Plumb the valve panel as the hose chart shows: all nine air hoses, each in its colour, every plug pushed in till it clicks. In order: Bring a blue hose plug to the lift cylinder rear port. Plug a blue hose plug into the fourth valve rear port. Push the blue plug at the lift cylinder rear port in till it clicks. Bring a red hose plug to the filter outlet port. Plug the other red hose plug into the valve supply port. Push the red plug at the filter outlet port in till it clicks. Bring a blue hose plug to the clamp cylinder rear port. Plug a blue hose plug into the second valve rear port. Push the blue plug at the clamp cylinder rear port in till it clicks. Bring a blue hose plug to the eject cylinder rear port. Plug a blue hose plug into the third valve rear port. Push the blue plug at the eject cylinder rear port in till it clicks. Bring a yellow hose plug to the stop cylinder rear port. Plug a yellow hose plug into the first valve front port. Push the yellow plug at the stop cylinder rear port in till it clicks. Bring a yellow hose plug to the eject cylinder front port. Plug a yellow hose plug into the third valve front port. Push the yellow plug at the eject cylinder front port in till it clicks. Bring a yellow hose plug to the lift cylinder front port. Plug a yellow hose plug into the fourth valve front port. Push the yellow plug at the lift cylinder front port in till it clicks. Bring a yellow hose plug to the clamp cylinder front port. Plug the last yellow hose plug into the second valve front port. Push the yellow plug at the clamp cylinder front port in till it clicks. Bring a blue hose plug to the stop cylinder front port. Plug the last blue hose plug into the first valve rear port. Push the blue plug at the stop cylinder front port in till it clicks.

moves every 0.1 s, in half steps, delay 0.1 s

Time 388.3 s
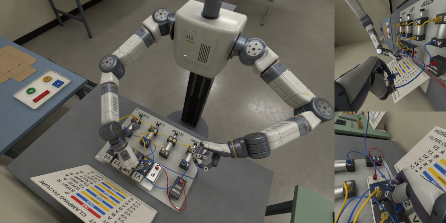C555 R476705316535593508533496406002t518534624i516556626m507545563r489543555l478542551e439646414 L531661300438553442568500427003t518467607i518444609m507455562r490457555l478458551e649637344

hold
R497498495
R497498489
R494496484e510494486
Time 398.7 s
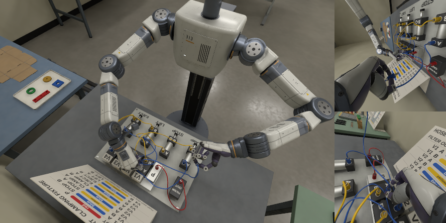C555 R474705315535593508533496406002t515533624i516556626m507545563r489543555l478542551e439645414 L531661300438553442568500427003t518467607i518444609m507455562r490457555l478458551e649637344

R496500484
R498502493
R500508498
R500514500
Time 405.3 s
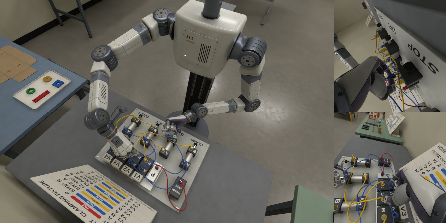C555 R468687328528594519555500417021t515522624i516572625m507543574r490540566l479540559e432636418 L507706350462526411591494459002t518467606i518444610m507455562r490457555l478458551e626696403

L494502490
L497500495
hold
L507498504
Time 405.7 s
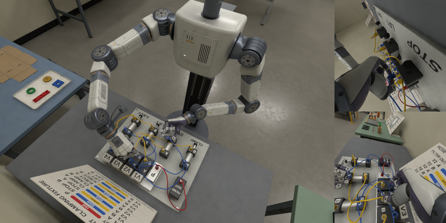C555 R468687328528594519555500417021t515522624i516572625m507543574r490540566l479540559e432636418 L506706348462526411591494459002t518467606i519444610m507455562r490457555l478458551e625696401

L512498509
L517496513
L517496513
L516494508
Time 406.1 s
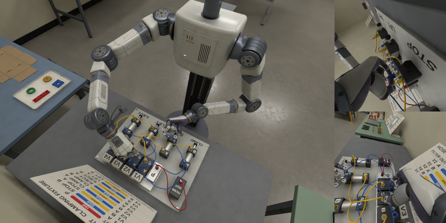C555 R468687328528594519555500417021t515522624i516572625m507543574r490540566l479540559e432636418 L508705350462526411591494459002t518467607i520444610m507455562r490457555l478458551e627695402

L514492503
hold
hold
hold
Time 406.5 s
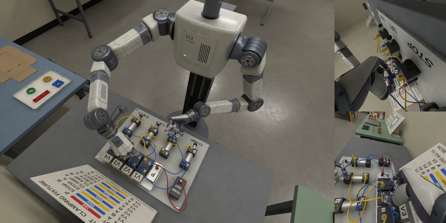C555 R468687328528594519555500417021t515522624i516572625m507543574r490540566l479540559e432636418 L511704351462526411591494459002t518467607i520444610m507455562r490457555l478458551e629694403

L499504498502500507500
L499510498507498514500
L500512498505498512500
L500512500
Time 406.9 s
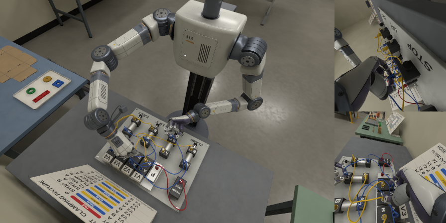C555 R468687328528594519555500417021t515522624i516572625m507543574r490540566l479540559e432636418 L510706350461526412592501460002t518467607i520444610m507455562r490457555l478458551e629694405

L500512502
L501512504
L503512505
L503516503t502490494i503517488
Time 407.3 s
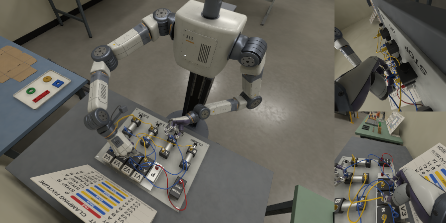C555 R468687328528594519555500417021t515522624i516572625m507543574r490540566l479540559e432636418 L511707351461526412592502460002t517467607i520444610m507455562r490457555l478458551e629694408

L504518501t502488492i503519486
L504520501t503485490i504521483
Lt503483489i505523482
L500512500t504481487i506524479
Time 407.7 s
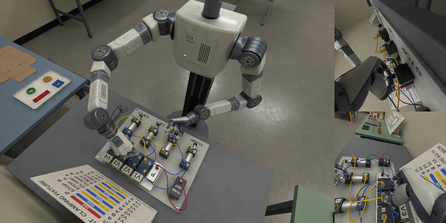C555 R469687328528594519555500417021t515522624i516572625m507543574r490540566l479540559e432636418 L511709351460525412591502460002t517467607i519444610m507455562r490457555l478458551e629694409

L500506500502500499500t504480486i506525478
L500500502
L500498502
hold
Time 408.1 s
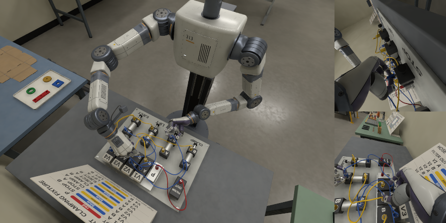C555 R469687328528594519555500417021t515522624i516572625m507543574r490540566l479540559e432636418 L511709351461526412592502460002t517466607i518444610m507455562r490457555l478458551e629694409

hold
L498498501t503483491i505520484
L498496501t501494497i502508496
Lt500501500i500499500
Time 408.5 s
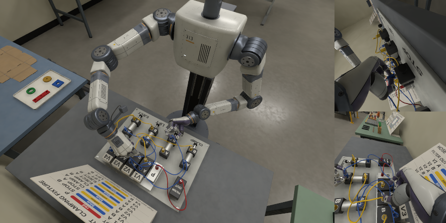C555 R469687328528594519555500417021t515522624i516572625m507543574r490540566l479540559e432636418 L511709351461526412591502460002t518466607i518444610m507455562r490457555l478458551e629694408

Lt500503500i500497500
L503496505t500505500i499495500
R502500500 L506494508t499511499i498485498m500501505r500502504l501502503
R509500504 L513486505502504500500t499508500i498489498m500501506r500501503l501503504
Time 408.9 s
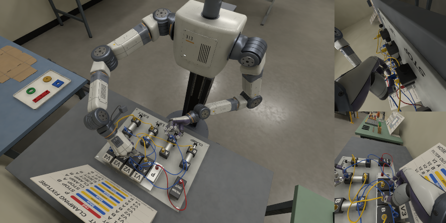C555 R468687328528594519555500417021t515522624i516572625m507543574r490540566l479540559e432636418 L511708352460526412591502460009t518471607i518439610m507455562r490457555l478458551e629694409

R522500512500498500500 L519476497506506500500t499503499m500500506r500502506l500501503
R539502518500496500500 L528460478510510501500t500499500i500500499m500500506l500500502
R555504526500494500500 L534450463515514500500t500498500i500501500m500500506r500500502l500500502
R570504534500492500500 L541440444518518501500t500499500r500500502
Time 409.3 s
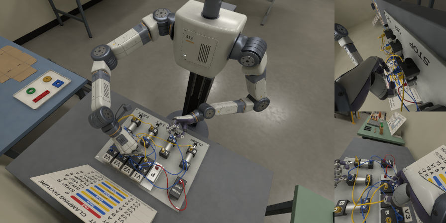C555 R474687331528594519557500418021t515522624i516572625m507543574r490540566l479540559e431636419 L515702350456530416589504455018t517476607i517430607m507456571r490459562l478460555e636691401

R581504539500492498500 L542434432521520499500r500500502l500500502
R585504540500492498500e496500507 L541434430523520500500
R584504542500490500500e497496503 L538436433525516500500r500500502l501500502
R578506541498492500500 L536446441525510500500r500500502
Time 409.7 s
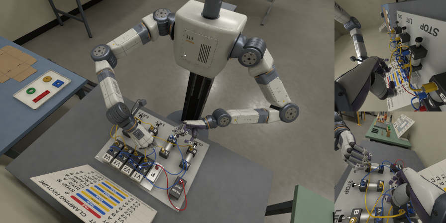C555 R490688339527594521561500421021t515522624i516572625m507543574r490540566l479540559e430637422 L523689337445542428582512444017t517475606i517431608m507456574r490459564l478460557e649671370

R573514539500492498500 L532456448527502499500
R558528531500494498500 L527470459530494497500r500501501l500501501
R544540523 L521482468532488498500
R529548518500498500500 L517490475532484496500
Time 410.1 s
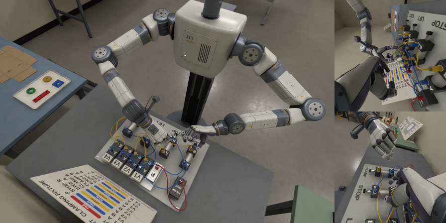C555 R504692346526594522565500424021t515522624i516572625m507543574r490540566l479540559e431639421 L529682328446556437583522448017t517475606i517431608m507456574r490460566l478461559e655648355

R519550515 L516492479532480496500
R517548515e506518501 L516492479532480496500
R518542517 L516492479534480494500
R519528515 L516490477533480494500
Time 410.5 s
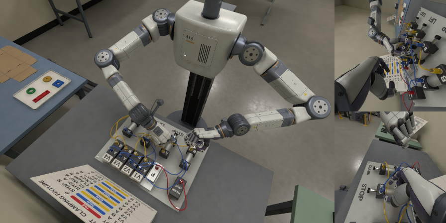C555 R508702349526594522566500425021t515522624i516572625m507543574r490540566l479540559e432644422 L533681324455571446589529465017t517475606i517431608m507456574r490460566l478461559e656644354

R517520515 L516492477532480496500
R512512511 L516492477532480496500
R508508508 L516492477533480494500
L516492477533480494500
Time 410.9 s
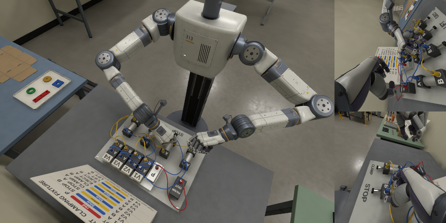C555 R511706352526594522566500425021t515522624i516572625m507543574r490540566l479540559e433646422 L537679320465584458594532486017t517475606i517431608m507456574r490460566l478461559e656641352

L516494477532480496500
L517494475532480496500
L516494477533480494500
L516492477533480494500
